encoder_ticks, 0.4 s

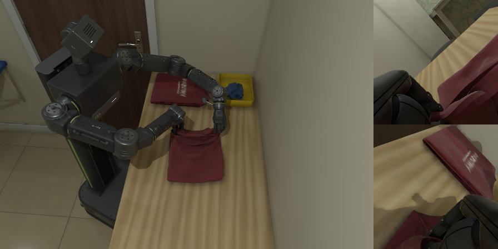R joints 85 -2 -102 81 103 -57 -39, 395 160 117, 9 -18 -98, -45 87 -20, 1, tips 12 30 106, 18 43 106, 3 45 105, -11 39 102, -24 40 92. L joints 49 52 -52 75 113 -55 -65, 583 257 118, 14 -27 -95, -43 85 -30, 0, tips 13 -28 104, 17 -39 105, 2 -38 105, -11 -38 103, -23 -39 92. Torso joints 745. Base. Camera 899 -641 1265, -31 57 -76, 88 48 1
3019,2021,888,2971,3221,1398,1601,1,12,30,106,18,43,106,3,45,105,-11,39,102,-24,40,92,2607,2643,1459,2902,3339,1423,1312,0,13,-28,104,17,-39,105,2,-38,105,-11,-38,103,-23,-39,92,745,0,0,2048

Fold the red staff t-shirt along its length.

2926,1954,914,2903,3099,1354,1633,0,16,63,90,15,26,97,4,37,102,-11,38,103,-23,41,92,2519,2645,1508,2848,3421,1427,1172,0,16,-54,93,16,-24,97,5,-32,102,-11,-38,103,-23,-39,92,745,0,0,2048
